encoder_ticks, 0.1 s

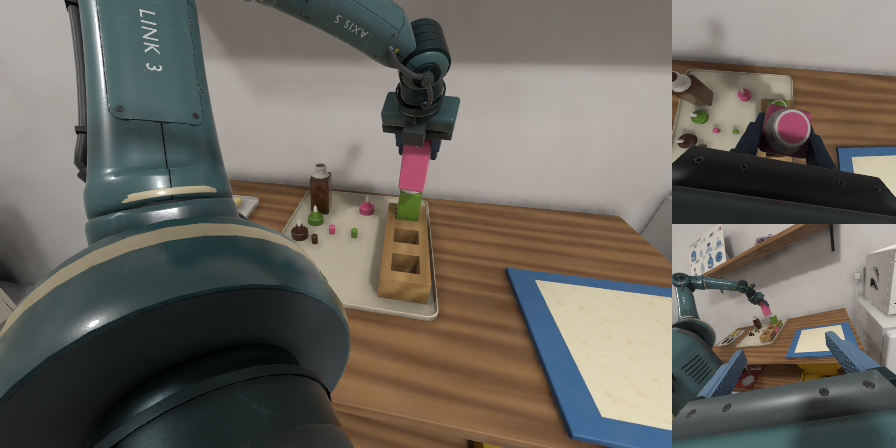R joints 18 38 40 123 -59 91 -19, 337 -280 289, 36 93 -7, 93 -37 -7, 110. L joints -4 144 -8 109 -77 44 67, 468 483 231, 48 39 -79, 63 -78 -1, 48. Torso joints 260. Base. Head 61 34. Camera 72 78 427, 40 73 -56, 88 -48 0
2249,2478,2505,3447,1381,3082,1837,110,2000,3682,1957,3283,1166,2548,2810,48,260,0,0,2048,2747,2432

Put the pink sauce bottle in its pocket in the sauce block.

2248,2476,2505,3447,1380,3082,1836,110,1951,3669,1995,3359,1031,2600,3064,45,261,0,0,2048,2747,2432
